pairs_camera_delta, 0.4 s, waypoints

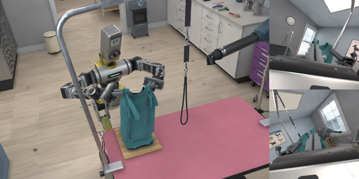R -63 16 1408, 79 -5 -62, -40 72 -57, 4. L 80 -17 1447, -31 22 -93, -93 -28 25, 4. Base. Camera 2189, -8 -82 -57

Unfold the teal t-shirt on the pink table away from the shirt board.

R: position x=+0 y=+0 z=+0 rotation rx=-0.1 ry=+0.0 rz=+0.0 grip=-4 | L: position x=+0 y=+0 z=+0 grip=+1
